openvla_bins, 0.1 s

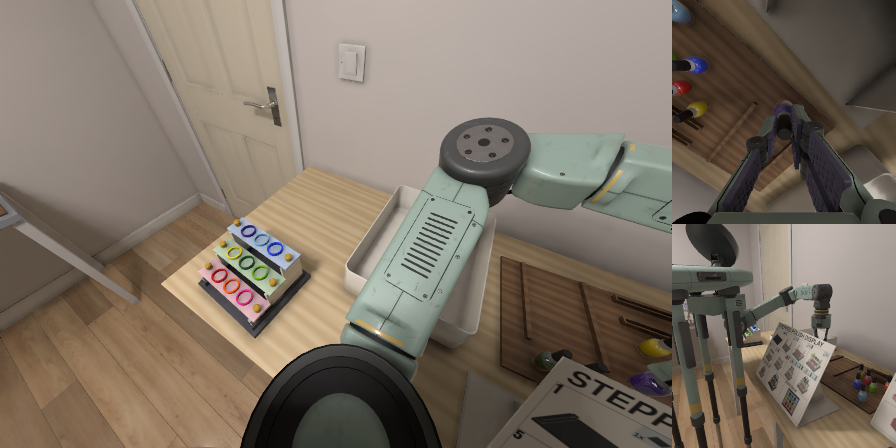R 485 214 310, 1 68 73, -97 19 -16, 15. Base. Camera 1348, 0 -69 -73

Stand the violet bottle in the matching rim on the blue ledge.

110 122 131 128 128 128 0 128 128 128
